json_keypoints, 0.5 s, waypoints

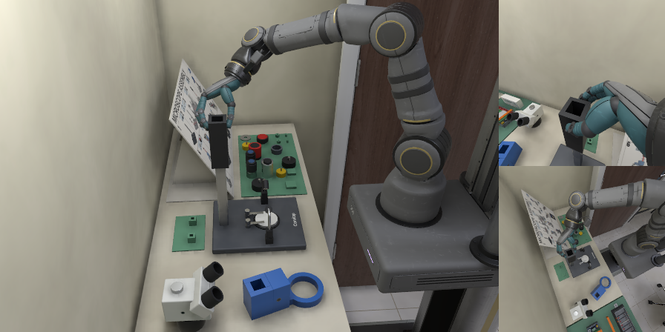R 499 -83 1130, -1 69 -73, 100 -1 -2, 34, tips 13 13 104, 20 60 105, 6 60 105. Base. Camera 468 766 1597, -4 -82 -57, -100 6 -2
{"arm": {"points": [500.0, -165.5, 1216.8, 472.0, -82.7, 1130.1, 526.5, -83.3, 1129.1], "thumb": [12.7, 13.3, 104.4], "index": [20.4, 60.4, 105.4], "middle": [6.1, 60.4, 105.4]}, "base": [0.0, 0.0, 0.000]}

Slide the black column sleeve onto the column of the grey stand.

{"arm": {"points": [500.0, -166.2, 1084.4, 479.5, -83.5, 997.6, 518.9, -84.0, 996.8], "thumb": [14.8, 36.6, 99.3], "index": [19.2, 50.5, 103.3], "middle": [5.1, 48.4, 101.4]}}
